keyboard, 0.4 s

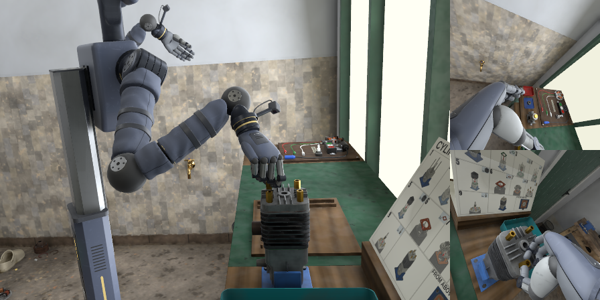R 82 333 881, 0 100 0, 49 0 -87, 4, tips 16 33 106, 19 59 108, 7 45 63, -10 42 56, -22 41 51. L -157 22 1870, 82 54 -17, 1 -32 -95, 96, tips 15 12 123, 21 -106 124, 4 -106 125, -13 -107 122, -28 -104 102. Base. Camera 576, -2 26 97, 100 7 0

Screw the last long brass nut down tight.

R> d2 s1 q44 z6 thumb 0 -2 0 index -1 5 0 middle 0 0 4 ring 0 0 3 little -1 1 2 L> d1 s1
